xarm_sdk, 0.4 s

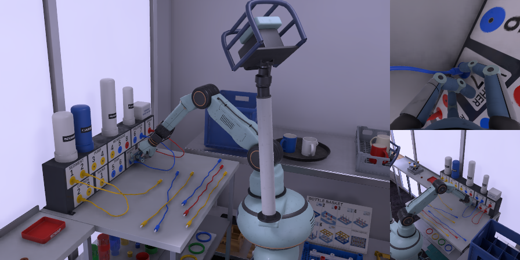R 690 -143 35, 62 10 -78, 79 -11 61, 33, tips 0 28 102, 15 10 141, -27 5 143. Base. Camera -283 1545 889, 33 -88 -33, -93 -36 2
arm.set_servo_cartesian([689.8, -143.5, 35.3, 142.2, -8.6, 88.6])
arm.set_gripper_position(196)
arm.move_thumb(0.0, 28.3, 102.4)
arm.move_index(14.7, 9.7, 141.0)
arm.move_middle(-26.8, 5.4, 142.6)
base.move(0.0, 0.0, 0.0)

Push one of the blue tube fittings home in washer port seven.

arm.set_servo_cartesian([674.6, -145.6, 31.5, 134.7, -8.1, 90.1])
arm.set_gripper_position(210)
arm.move_index(21.5, 11.2, 146.1)
arm.move_middle(-22.4, 10.9, 145.7)
base.move(-0.3, 0.0, 0.0)
